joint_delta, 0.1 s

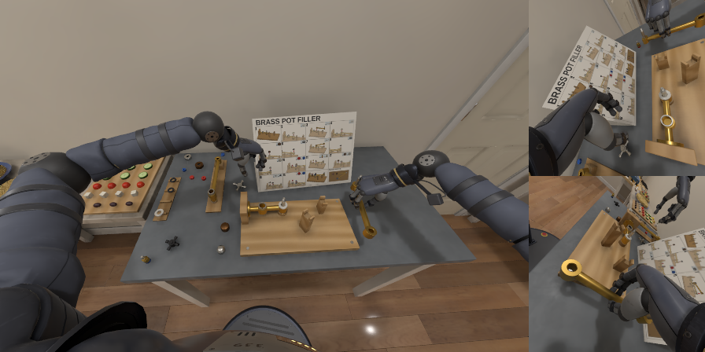R joints 60 55 -66 83 109 -74 -73, 522 -267 88, 0 0 -100, -3 100 0, 12, tips 15 33 124, 24 60 125, 7 60 125, -10 43 56, -22 41 51. L joints 77 48 -77 108 73 -60 16, 540 120 181, 0 0 -100, -71 71 0, 39, tips 15 -20 124, 24 -74 126, 7 -74 125, -10 -40 66, -21 -39 59. Torso joints 758. Base. Camera 129 12 608, 67 11 -74, 16 -99 0

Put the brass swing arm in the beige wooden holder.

R515516507565473548642488t502522492i498489496m499488495r500500500l500500500 L500501500501500500500499t500500500m500500500r500500500l500500500
